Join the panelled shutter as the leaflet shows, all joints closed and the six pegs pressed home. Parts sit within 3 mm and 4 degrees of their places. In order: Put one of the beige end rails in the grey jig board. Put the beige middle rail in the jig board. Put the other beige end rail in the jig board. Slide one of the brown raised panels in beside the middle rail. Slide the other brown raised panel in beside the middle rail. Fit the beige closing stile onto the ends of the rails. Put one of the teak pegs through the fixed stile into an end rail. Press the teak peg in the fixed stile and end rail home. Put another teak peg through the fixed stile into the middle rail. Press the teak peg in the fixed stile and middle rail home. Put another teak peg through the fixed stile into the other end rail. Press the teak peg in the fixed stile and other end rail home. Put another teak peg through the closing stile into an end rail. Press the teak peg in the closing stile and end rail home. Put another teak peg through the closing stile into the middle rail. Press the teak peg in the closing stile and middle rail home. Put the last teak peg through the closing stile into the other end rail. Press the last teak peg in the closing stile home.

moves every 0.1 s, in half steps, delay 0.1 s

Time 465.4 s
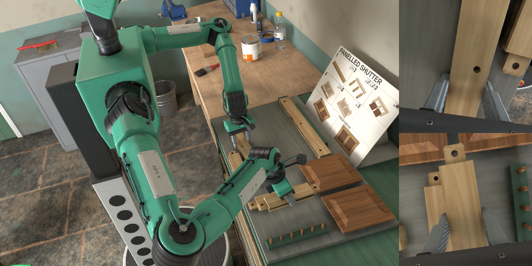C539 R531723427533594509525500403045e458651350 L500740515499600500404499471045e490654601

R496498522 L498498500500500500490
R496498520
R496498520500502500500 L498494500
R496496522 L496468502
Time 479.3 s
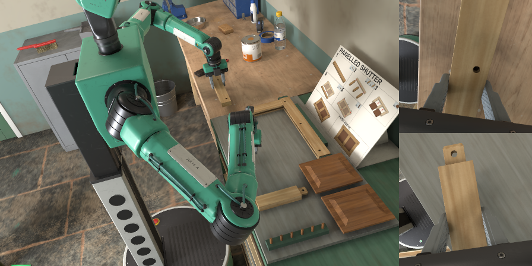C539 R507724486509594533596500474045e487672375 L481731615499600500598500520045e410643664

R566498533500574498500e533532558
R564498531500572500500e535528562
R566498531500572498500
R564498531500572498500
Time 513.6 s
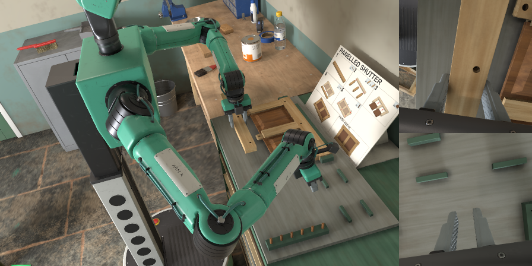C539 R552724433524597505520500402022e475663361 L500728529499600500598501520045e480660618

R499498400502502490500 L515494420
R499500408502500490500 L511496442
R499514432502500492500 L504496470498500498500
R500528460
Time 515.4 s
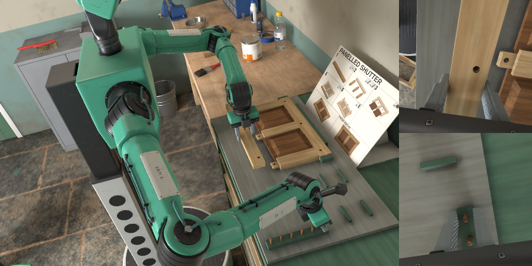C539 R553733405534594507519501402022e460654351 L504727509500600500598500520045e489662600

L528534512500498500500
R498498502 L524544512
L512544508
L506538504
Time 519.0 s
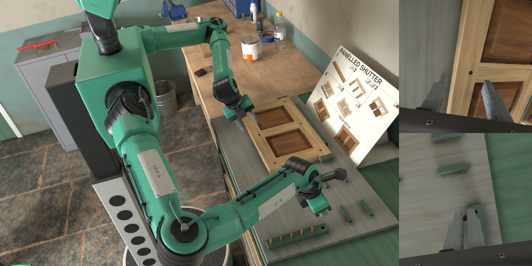C539 R552722408534594507519501402006e460651351 L510722521534594507592465519050e486655609

R501496600 L453488601498500510500
R499498608 L453492601498498510500e431478595
R499498606 L453492601498500510500e423474591
R497500604 L453490601498500510500e413474589
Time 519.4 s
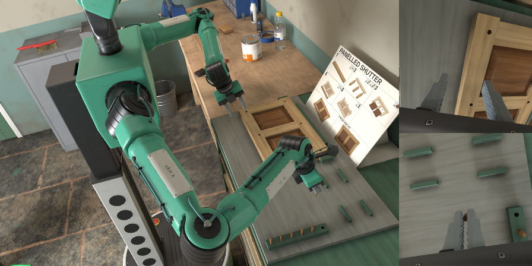C539 R553720432533594507519501402006e471659358 L499718545525597505594474520050e473650630

R499500606 L453490601498500510500e405474583
R499500606 L453492601498500510500
R499500606 L453492601500500510500
R499500608498500498500 L455490601500500510500
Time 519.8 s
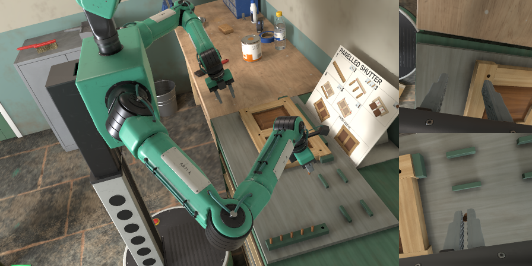C539 R553720455533594507519501402006e483669370 L490716567518598503596481520050e452645649

R499502606e557532583 L455490601498500510500
R499500606e553528585 L453490599498500510500
R497500606e549526587 L453490599500498510500
R499500604e545522589 L455490599500498510500
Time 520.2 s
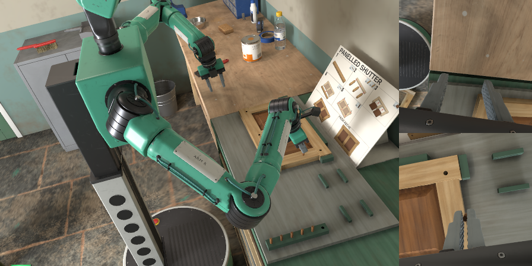C539 R554721478534594506519500402006e496677388 L480715589511599502597489520050e425640661

R501500604 L455490601498500510500
R499500602 L455490597498500510500
R499500602 L455490593500500510500
R499500602 L461490580500500508500
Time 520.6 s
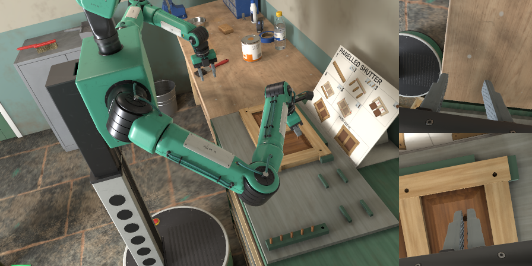C539 R554721502534594506519500402006e505681408 L470713611504600501598496521050e398637665

R499500602e523502598 L471494558500500506500
R499500602e519498600 L484496530
R501502602e515496602
R501500600
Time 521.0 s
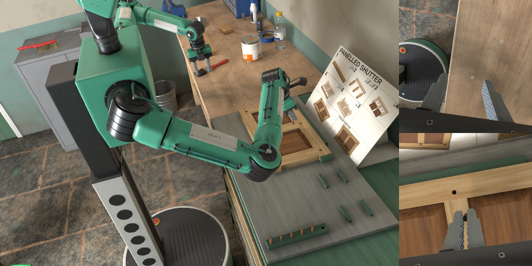C539 R555722525533594506519499402006e510682430 L465712622500600500598500521050e385636664

R499500602 L500496498500500500500
R497500604 L498496498
R497498604
R499498602e489478606
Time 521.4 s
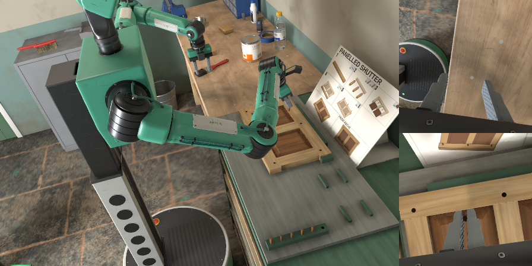C539 R555723548533594506519499402006e511681453 L465712622500600500598500521050e385636664

R501500596e485474602
R501498582e481476590
R499498562e481482570
R498496532
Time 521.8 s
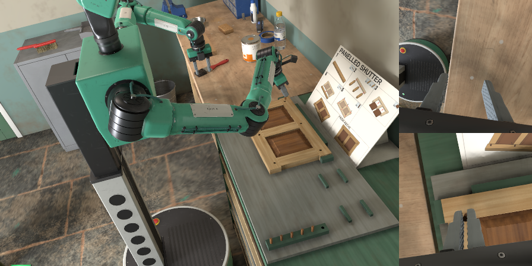C539 R556723568533594506519499402006e508676475 L465712622500600500598500521050e385636664

R498498506
hold
hold
hold
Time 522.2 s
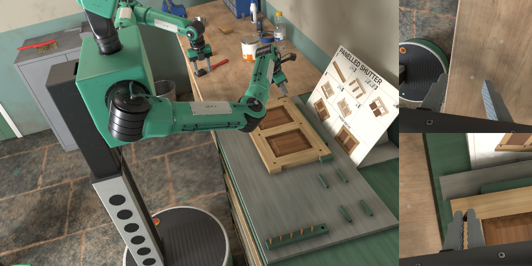C539 R556723571534594506519500402006e507675479 L465712622500600500598500521050e385636664

hold
R498498496
R498498494 L498498496
hold
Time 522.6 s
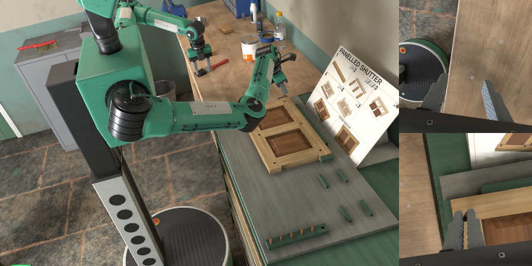C539 R556723571534594506519500402006e507675479 L465712622500600500598500521050e385636664

hold
hold
R498512498
R498524498
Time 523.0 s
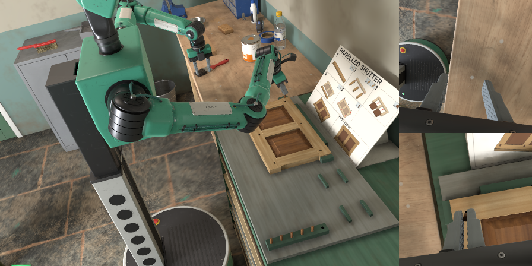C539 R556723571534594506519500402006e507675479 L465712622500600500598500521050e385636664

R498526498502500500500
R498522498
R498522496 L498498496
R498522498500500500516
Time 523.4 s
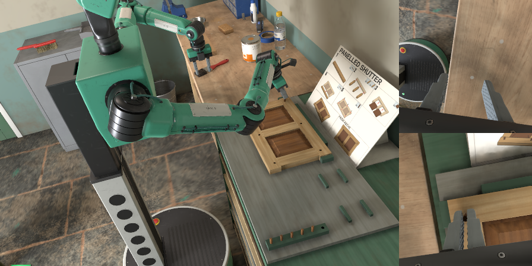C539 R556730571534594507519500402006e505678479 L465712622500600500598500521050e385636664

R498514498
hold
hold
R498496496
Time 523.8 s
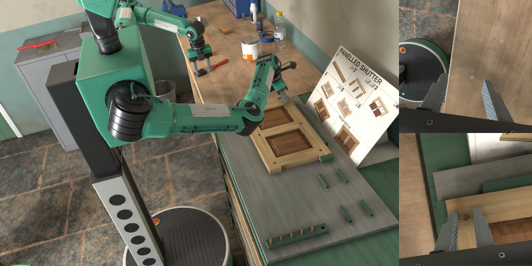C539 R556732571534594507519500402022e504679479 L465712622500600500598500521050e385636664

R500486494
R500476490
R498478480
R496490472
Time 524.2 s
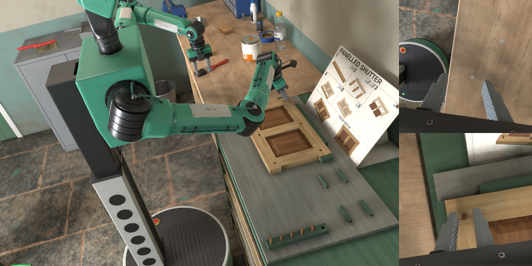C539 R556729570534594507519500402022e505679478 L465712622500600500598500521050e385636664

R498504478
R498514492
R500524498
R502528500e494502510
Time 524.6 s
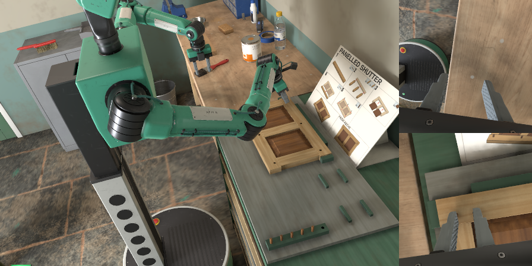C539 R556731567534594507519501402022e506680474 L465712622500600500598500521050e385636664

R502530496500500502500
R502524496
R500506496
R498488500496500502500
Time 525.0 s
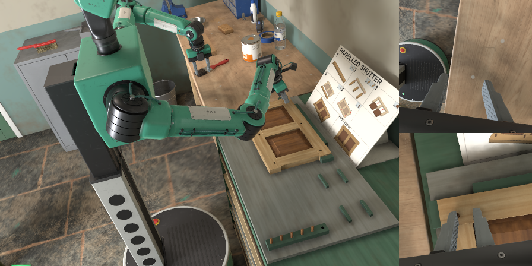C539 R556731567534594509520502402022e506680475 L465712622500600500598500521050e386636664

R496484512
R494490524
R494506516
R498518504
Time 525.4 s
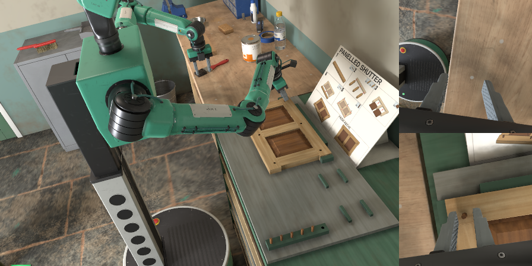C539 R555730571533594507520501402022e505679478 L465712622500600500598500521050e385636664

R500518498
R500508498
hold
R498498498 L498498498
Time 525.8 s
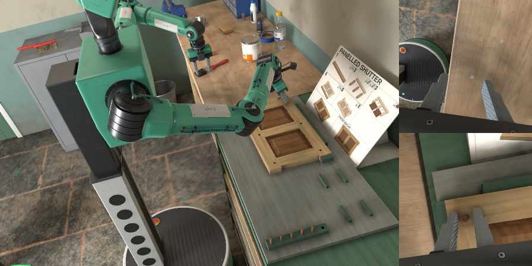C539 R556733571533594507520500402022e504679480 L465712622500600500598500521050e385636664

R498498496500500500478
hold
hold
R498498498
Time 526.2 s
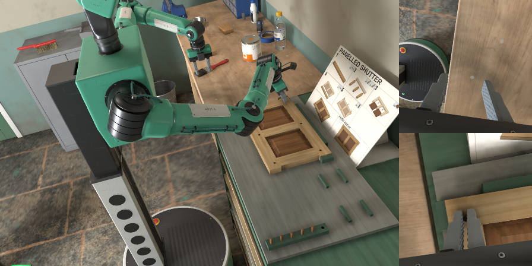C539 R556733571533594507520500402006e504679479 L465712622500600500598500521050e385636664

R498496498
R498494498
R498492498
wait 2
R498496498
R498500498500500500516
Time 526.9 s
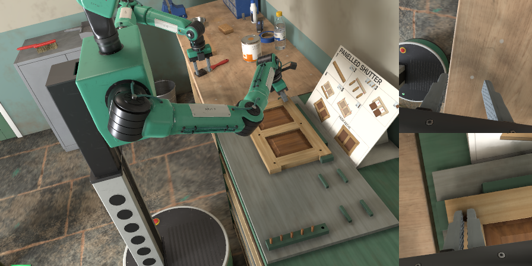C539 R556733571533594507519500402006e504679480 L465712622500600500598500521050e385636664

hold
hold
hold
hold
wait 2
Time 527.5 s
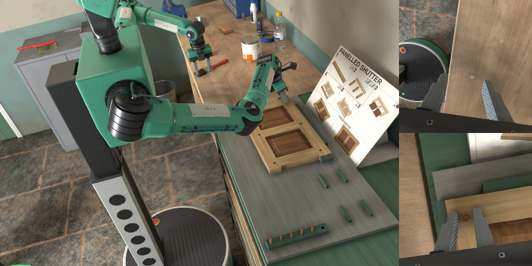C539 R556733571533594507520500402022e504679480 L465712622500600500598500521050e385636664

R498498496
hold
R498498496
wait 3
R498470494
R498446490
R498450472e520484472
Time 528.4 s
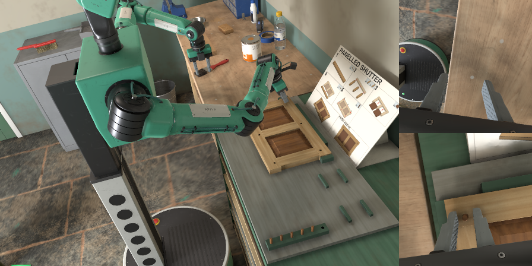C539 R556731570533594507520500402022e505679479 L465712622500600500598500521050e385636664

R495468450
R495484422
R493494404
R493500396
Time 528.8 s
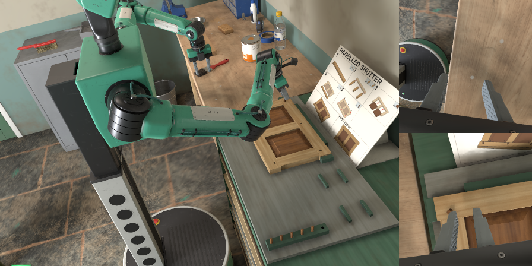C539 R555724563533594507520500402022e509679467 L465712622500600500598500521050e385636664

R493500394e509514398
R491500394500500500500e505510398
R493498392e499508398
R493498394e493506402
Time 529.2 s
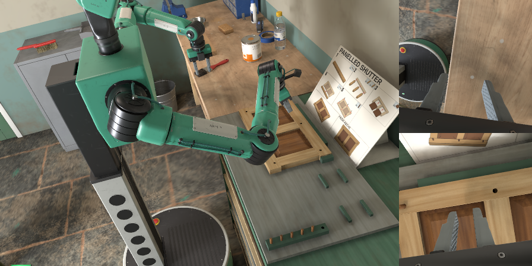C539 R553723538533594507520500402022e511683444 L465712622500600500598500521050e385636664

R493500394e487504402
R493500394e483502404
R493500394e479498404
R493498394e475494404
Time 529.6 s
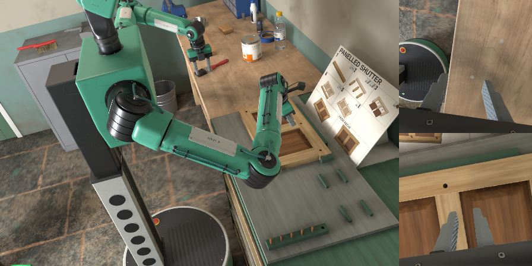C539 R552723515533594507520501402022e508684422 L465712622500600500598500521050e385636664

R491498394e471490404
R491500394e467486406
R493498394e463482408
R493498394e457480410
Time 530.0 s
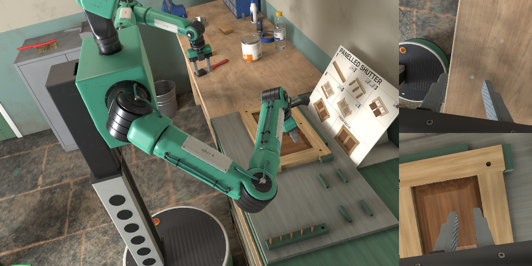C539 R550723492533594507520500402022e501682401 L465712622500600500598500521050e385636664

R493500394e453476413
R493500396e451470417
R493500394e447466417
R491498396e447464425
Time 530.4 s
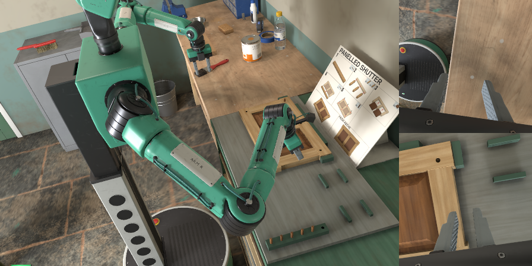C539 R548723469533594507520500402022e491676381 L465712622500600500598500521050e385636664

R491498396e443460427
R493498396e441456433
R493500396e441452439
R493498398
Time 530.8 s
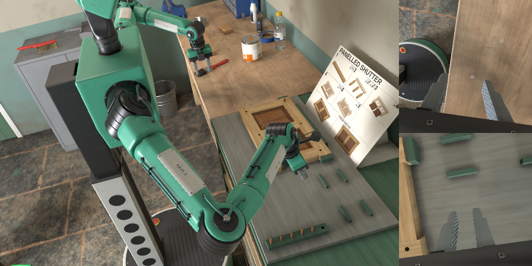C539 R547723446533594507520500402022e478667365 L465712622500600500598500521050e385636664

R491498396
R491498396
R491500398
R493500402
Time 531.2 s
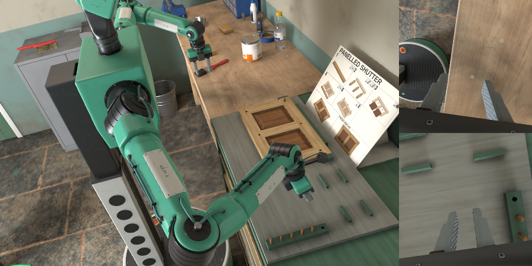C539 R545723424533594507520500402022e464655353 L465712622500600500598500521050e385636664

R493502410
R495516436
R498532460
R498540482
